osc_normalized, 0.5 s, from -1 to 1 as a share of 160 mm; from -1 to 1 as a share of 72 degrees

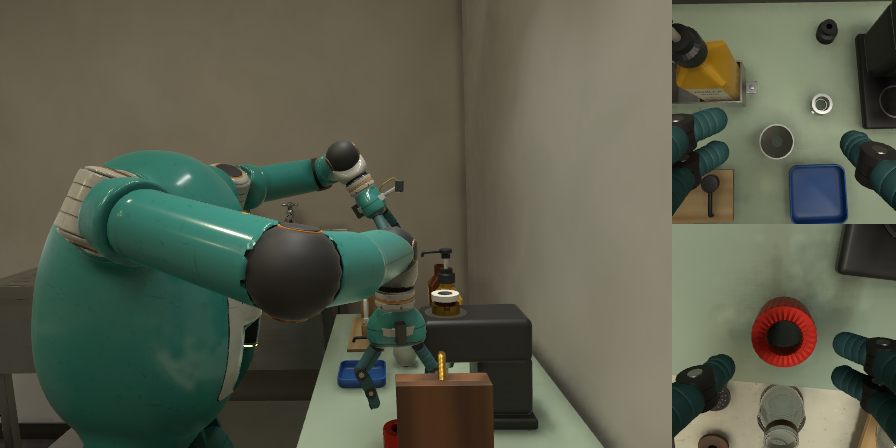R 399 -117 90, 0 1 -100, 99 17 0, 60, tips 0 -39 145, 12 38 146, -12 38 146. L 416 213 268, 49 -3 -87, -7 -100 -1, 69, tips 0 44 145, 12 -43 146, -12 -43 147. Base. Camera 394 -868 460, -10 99 -12, 99 10 -6

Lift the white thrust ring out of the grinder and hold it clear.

[0.085, 0.113, 0.687, 0.002, -0.003, -0.007, 0.04, 0.000, 0.000, 0.000, 0.000, 0.000, 0.000, 0.000, 0.000, 0.000, 0.000, 0.000, 0.000, 0.000, 0.000, 0.000, -0.11, 0.000, 0.000, 0.000, 0.000, 0.000, 0.000, 0.000, 0.000, 0.000, 0.000, 0.000, 0.000]
